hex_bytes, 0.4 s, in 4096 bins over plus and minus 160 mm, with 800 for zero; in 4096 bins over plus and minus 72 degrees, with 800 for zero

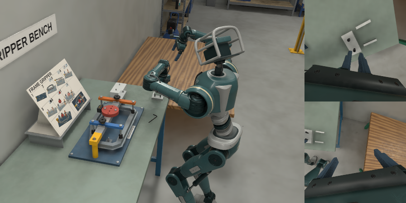R 207 831 2083, -32 92 24, -14 -30 94, 110. L 112 1020 1849, -1 100 0, 78 1 63, 21. Base. Camera 1086, 2 51 86, 100 -5 0

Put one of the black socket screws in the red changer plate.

8008008008008008000008027F8837800800800CF2800800800
